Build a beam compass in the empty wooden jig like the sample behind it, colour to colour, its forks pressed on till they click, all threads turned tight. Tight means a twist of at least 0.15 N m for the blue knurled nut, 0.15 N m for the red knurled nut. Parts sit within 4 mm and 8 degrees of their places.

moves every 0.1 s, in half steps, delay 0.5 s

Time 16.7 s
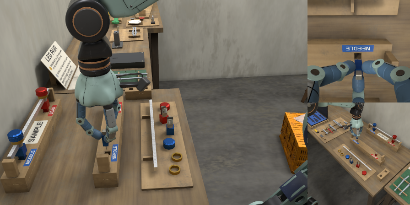C531 R475598379500600500454500411012t500486646i512507645m488506645e554505394

R500516500
R500514502
R500514500
R500516500
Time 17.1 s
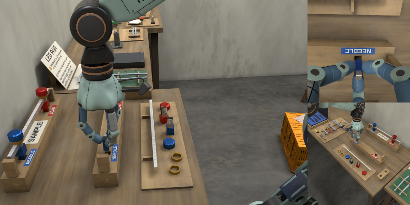C531 R474601380499600497456496410012t500486646i512507645m488506645e554505395

R500514500t500502500i498498499m503499499
R500508500t500501500i499499500m501500500
Rt500499500i501501500m499501500
Rt500497500i503502500m497501500
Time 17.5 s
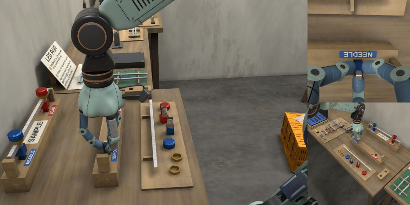C531 R474605380499600497456496410012t500486646i512507645m488506645e553506395

Rt500496500i503502500m496502500
Ri503502500
Rt500497500i503501500m497502500
Ri503501501m498502501
